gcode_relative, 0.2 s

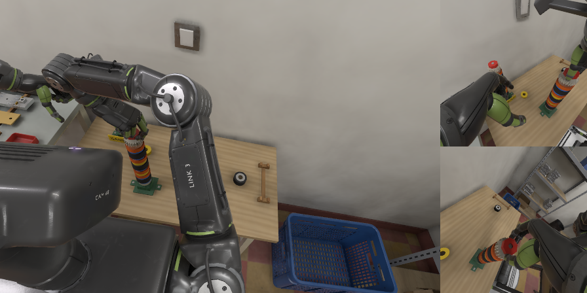R 389 66 333, 0 0 -100, 1 -100 0, 32, tips 15 22 124, 24 70 126, 6 67 125, -10 43 56, -22 42 51. L 437 261 337, -17 -47 -87, -94 35 0, 48, tips 15 -4 125, 15 -90 126, 6 -43 74, -10 -41 66, -22 -39 59. Base. Camera -17 -174 868, 61 -3 -79, 11 -99 13

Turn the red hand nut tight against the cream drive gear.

T1 G91 G1 X0.4 Y0.2 Z0.3 A-0.1 B0.1 C1.0 S17.1
T1 M100 (middle) -0.8 1.7 0.8
T2 G91 G1 X0.0 Y0.0 Z0.0 A0.0 B0.0 C0.0 S47.4
